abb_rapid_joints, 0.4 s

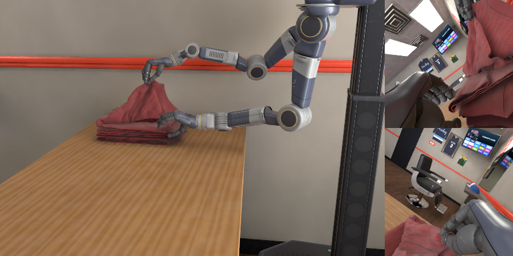R joints 7 54 -30 52 37 -36 -4, 761 -51 1038, 39 29 -87, 85 25 47, 0, tips 15 41 125, 23 51 126, 2 49 125, -12 47 122, -27 48 109. L joints -17 13 -8 61 -109 -35 116, 627 99 869, 76 11 -64, -63 -10 -77, 39, tips 15 -20 124, 21 -74 125, 4 -74 125, -12 -75 122, -27 -76 109. Torso joints 660. Base. Camera 119 1511 1309, 26 -92 -28, -96 -27 0
T_ROB_R: MoveAbsJ [6.9,53.9,-30.3,52.3,37.1,-36.1,-4.2], vmax, fine, tool0;
T_ROB_R: g_MoveTo 0.0;
T_ROB_R: Set_thumb [14.6,41.0,124.6];
T_ROB_R: Set_index [22.8,50.9,125.8];
T_ROB_R: Set_middle [1.7,49.4,125.3];
T_ROB_R: Set_ring [-12.3,47.0,121.6];
T_ROB_R: Set_little [-27.5,48.5,109.4];
T_ROB_L: MoveAbsJ [-16.9,12.7,-7.7,60.6,-108.6,-34.6,116.1], vmax, fine, tool0;
T_ROB_L: g_MoveTo 39.0;
T_ROB_L: Set_thumb [15.1,-19.9,124.1];
T_ROB_L: Set_index [20.8,-73.7,125.2];
T_ROB_L: Set_middle [3.9,-74.2,125.4];
T_ROB_L: Set_ring [-12.2,-75.1,122.0];
T_ROB_L: Set_little [-27.3,-76.5,109.5];
Set_torso [659.5];
Set_base [0.0,0.0,0.0];

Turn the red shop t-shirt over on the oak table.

T_ROB_R: MoveAbsJ [6.9,53.9,-30.2,52.3,37.1,-36.1,-4.2], vmax, fine, tool0;
T_ROB_R: Set_thumb [19.6,78.0,104.8];
T_ROB_R: Set_index [17.7,27.8,113.8];
T_ROB_R: Set_middle [4.6,38.7,119.2];
T_ROB_R: Set_ring [-12.4,47.4,121.7];
T_ROB_R: Set_little [-27.5,48.4,109.4];
T_ROB_L: MoveAbsJ [-15.4,16.7,-8.0,56.1,-110.0,-33.5,118.1], vmax, fine, tool0;
T_ROB_L: Set_thumb [15.3,-19.8,124.1];
T_ROB_L: Set_little [-27.3,-76.6,109.5];
Set_base [0.1,0.0,0.0];
